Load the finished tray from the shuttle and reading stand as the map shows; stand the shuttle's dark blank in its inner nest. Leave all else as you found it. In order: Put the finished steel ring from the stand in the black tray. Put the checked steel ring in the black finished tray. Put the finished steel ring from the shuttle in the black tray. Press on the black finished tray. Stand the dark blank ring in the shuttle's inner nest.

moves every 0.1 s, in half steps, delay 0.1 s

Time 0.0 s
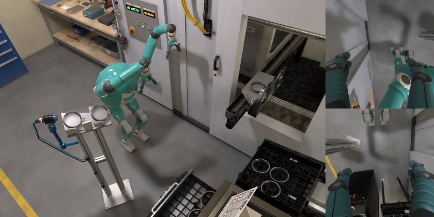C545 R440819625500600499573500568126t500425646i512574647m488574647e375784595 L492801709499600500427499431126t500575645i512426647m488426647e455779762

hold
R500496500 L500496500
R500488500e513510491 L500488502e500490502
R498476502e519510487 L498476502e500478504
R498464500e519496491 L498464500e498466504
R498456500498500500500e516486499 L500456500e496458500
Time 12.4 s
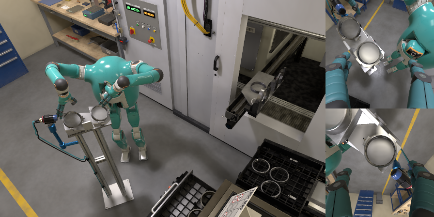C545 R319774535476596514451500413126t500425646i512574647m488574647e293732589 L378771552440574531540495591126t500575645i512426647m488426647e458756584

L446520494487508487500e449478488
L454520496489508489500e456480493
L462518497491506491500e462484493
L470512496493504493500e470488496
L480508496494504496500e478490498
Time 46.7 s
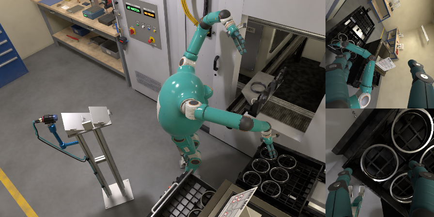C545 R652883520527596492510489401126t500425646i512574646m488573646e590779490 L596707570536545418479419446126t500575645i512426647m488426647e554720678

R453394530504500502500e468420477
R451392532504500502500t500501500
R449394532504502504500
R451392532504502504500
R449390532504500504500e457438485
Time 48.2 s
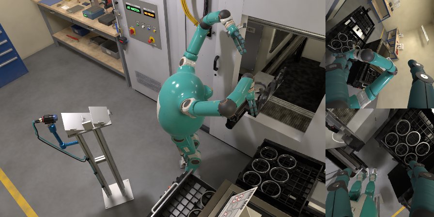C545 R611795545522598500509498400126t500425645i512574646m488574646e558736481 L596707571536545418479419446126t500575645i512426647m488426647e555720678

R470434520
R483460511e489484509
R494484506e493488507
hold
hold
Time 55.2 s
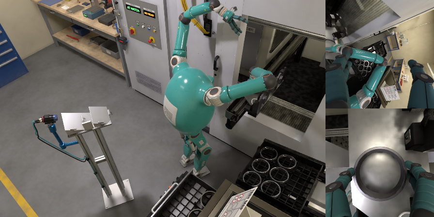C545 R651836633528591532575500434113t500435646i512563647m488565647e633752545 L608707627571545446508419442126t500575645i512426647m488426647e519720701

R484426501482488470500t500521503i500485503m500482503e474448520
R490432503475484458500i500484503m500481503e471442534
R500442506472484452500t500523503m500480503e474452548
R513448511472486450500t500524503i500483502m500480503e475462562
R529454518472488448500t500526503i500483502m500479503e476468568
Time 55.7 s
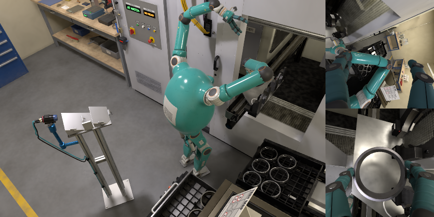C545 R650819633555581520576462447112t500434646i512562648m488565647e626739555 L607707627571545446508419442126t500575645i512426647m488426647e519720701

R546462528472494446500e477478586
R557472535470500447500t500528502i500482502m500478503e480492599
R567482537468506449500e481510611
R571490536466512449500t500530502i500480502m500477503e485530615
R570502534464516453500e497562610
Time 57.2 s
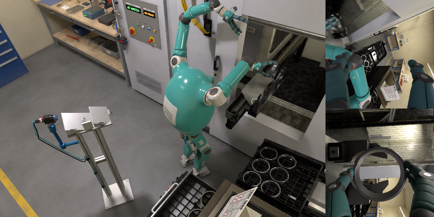C545 R683814648596500472500400500111t500434646i512562648m488564647e617764609 L608707627571545447508419442126t500575645i512426647m488426647e519720701

hold
hold
hold
R500500500
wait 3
R502500498
R515504489500502498500
R528510480498504498500
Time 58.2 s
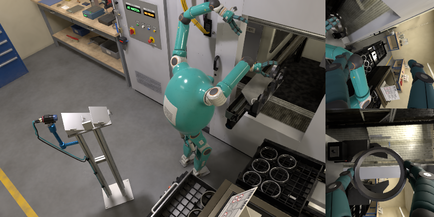C545 R685814647596500472500400500111t500434646i512562648m488564647e618765608 L607707627571545446508419442126t500575645i512426647m488426647e519720701

R525514484498504498500
R517518491498502498500
R504520498
R498522502
R498518500
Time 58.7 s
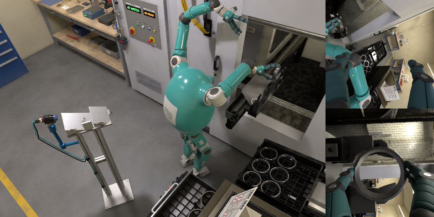C545 R689820645595498470499400501111t500434646i512562648m488564647e620771608 L608707627571545447508419442126t500575645i512426647m488426647e519720701

R502516498
R502514498
R502514498t500541500m500466502
R504514498
Rt500539500i500469502m500464502
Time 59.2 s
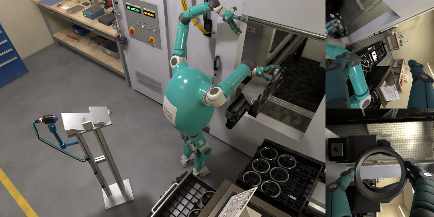C545 R689821645595498470498400501111t500437646i512564647m488566647e620772609 L607707627571545446508419442126t500575645i512426647m488426647e519720701

hold
hold
R504502498
R504494498e507498493
R506490496e509498487
R511488493e511498487
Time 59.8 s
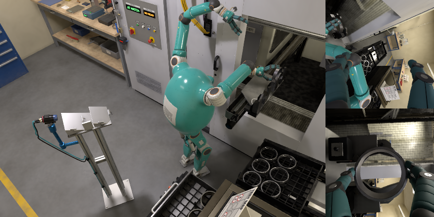C545 R690821645595499470499400501111t500436646i512563648m488566647e621772607 L608707627571545446508419442126t500575645i512426647m488426647e519720701

R511490491
R511498491
R507502493
R502512496
R502516498
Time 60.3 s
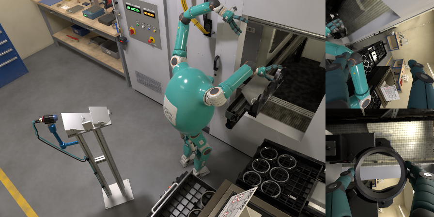C545 R691821643595499470499400501111t500436646i512563648m488565647e623772605 L607707627571545447508419442126t500575645i512426647m488426647e519720701

R502514498
R502508498
hold
R502506500
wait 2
R502500500500500500500
hold
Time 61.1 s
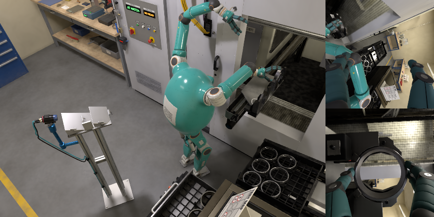C545 R691822643595498470498400500111t500436646i512563647m488566647e623774605 L607707627571545446508419442126t500575645i512426647m488426647e519720701

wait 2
Rt500523502i500482502m500479503
Rt500504501i500497501m500496501
Rt500499500i500501500m500501500
Rt500498500i500503500m500503500
Rt500498500i500504500m500504500
Rt500494500i500506500m500506500
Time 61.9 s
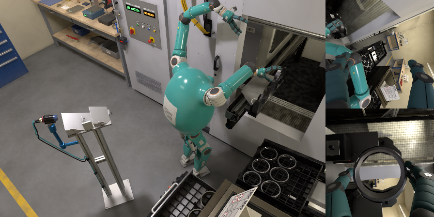C545 R692822643595498470498400500117t500432645i512566647m488568647e623774605 L607707627571545446508419442126t500575645i512426647m488426647e519720701

Rt500494500m500504500
R498502500t500496500m500501500
hold
Ri500501499
R494502506t500501500
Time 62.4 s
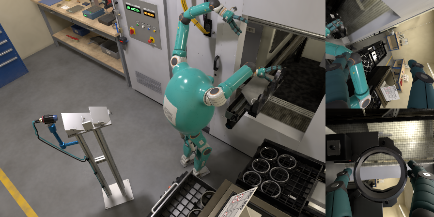C545 R691823643595498470498400500126t500426645i512571647m488572647e623774605 L607707627571545446508419442126t500575645i512426647m488426647e519720701

R478504520
R468494530498498502500
R466466523498492502500
R461446509502486502500t500498500i500502500m500502500
R447446488505482510500e495408461
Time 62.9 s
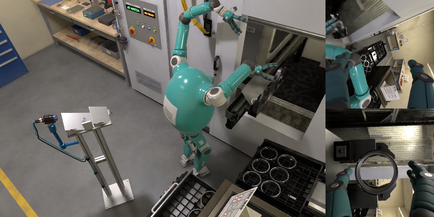C545 R683817648597499476499400501126t500427645i512573646m488572647e621767606 L607707627571545446508419442126t500575645i512426647m488426647e519720701

R428454470504480520500e496396444
R407464460506478531500e498398428
R395478457505478539500e498412420
R389480459503480542500e495422417
R387484463500482546500e492436419
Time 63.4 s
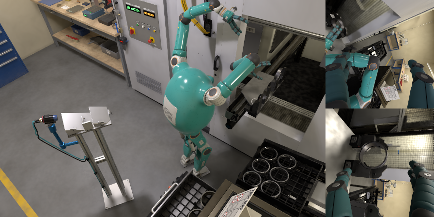C545 R658808638596528497528404500126t500425645i512574646m488574647e620742586 L608707627571545446508419442126t500575645i512426647m488426647e519720701

R387488463500486548500e490446423
R398486466500490544500
R422490472499492536500
R451492480498496524500
R477496490499500512500
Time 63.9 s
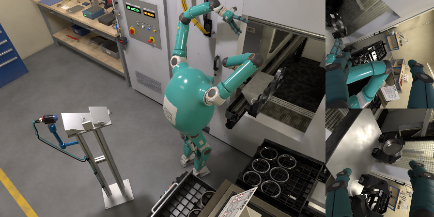C545 R634805629581559506559419505126t500425645i512574646m488574647e618732570 L607707627571545446508419442126t500575645i512426647m488426647e519720701

hold
hold
hold
hold
hold
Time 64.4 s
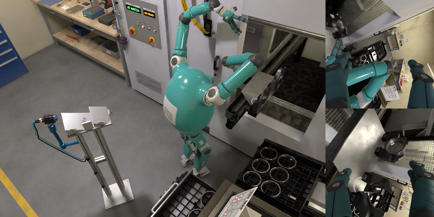C545 R633805629580560505560420505126t500425645i512574646m488574647e618732569 L607707627571545446508419442126t500575645i512426647m488426647e519720701

hold
hold
hold
hold
hold
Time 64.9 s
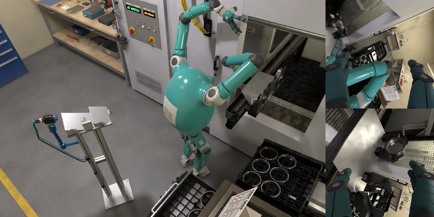C545 R633805629580560505560420505126t500425645i512574646m488574647e618732569 L607707627571545446508419442126t500575645i512426647m488426647e519720701

done
